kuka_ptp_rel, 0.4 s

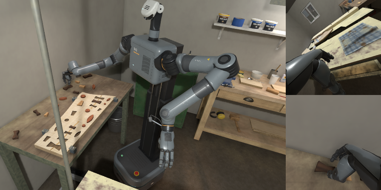R joints -11 45 2 90 8 -74 85, 413 -625 898, 0 0 -100, 16 -99 0, 15, tips 17 24 123, 25 69 125, 6 44 75, -13 40 67. L joints 62 120 -103 134 -147 53 -67, 322 456 985, 1 0 -100, -60 -80 0, 96, tips 17 13 122, 29 -106 123, 6 -107 125, -18 -107 121. Torso joints 796. Base. Camera 832 809 1725, -57 -62 -54, -77 63 11

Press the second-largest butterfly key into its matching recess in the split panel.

R: PTP_REL {A1 0.80, A2 -0.47, A3 -0.77, A4 -2.31, A5 -0.47, A6 1.37, A7 0.51}
R: GRIP(15.6)
L: PTP_REL {A1 0.04, A2 0.04, A3 0.05, A4 0.08, A5 0.07, A6 0.09, A7 -0.05}
